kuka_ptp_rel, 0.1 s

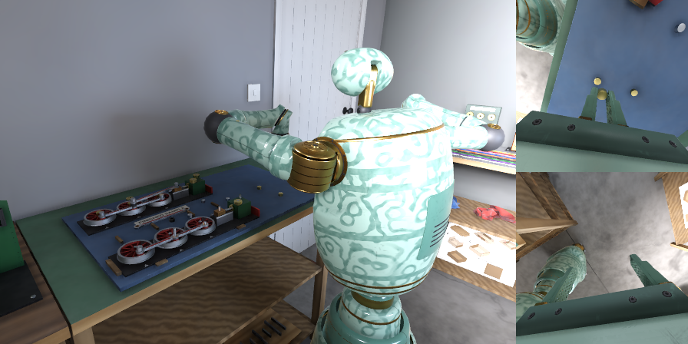R joints 106 135 -77 131 144 -130 -121, 169 -531 132, 2 -2 -100, -27 -96 1, 98. L joints 110 10 -93 100 -115 105 -20, 427 -25 105, 1 -1 -100, 97 22 1, 17. Torso joints 256. Base. Camera -324 817 508, 67 -66 -33, -70 -72 1

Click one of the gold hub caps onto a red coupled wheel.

R: PTP_REL {A1 0.07, A2 0.02, A3 -0.09, A4 -0.08, A5 -0.04, A6 -0.02, A7 -0.10}
L: PTP_REL {A1 0.07, A2 5.37, A3 -0.02, A4 4.17, A5 -0.08, A6 0.25, A7 2.22}
L: GRIP(0.0)
